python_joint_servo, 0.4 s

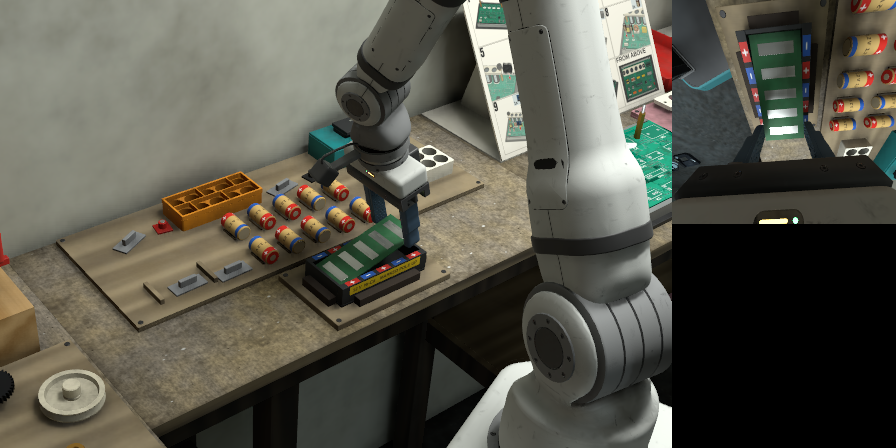R joints 30 23 126 -29 32 -74, 400 -259 65, -9 -24 -97, 93 -36 0, 56. Torso joints 463. Camera -92 792 848, 40 -72 -56, -86 -51 5
arm.servo_j([0.517, 0.403, 2.199, -0.503, 0.554, -1.287])
arm.gripper.move(0.056)
torso.move(0.463)

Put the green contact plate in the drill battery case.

arm.servo_j([0.517, 0.423, 2.202, -0.522, 0.532, -1.264])
arm.gripper.move(0.046)
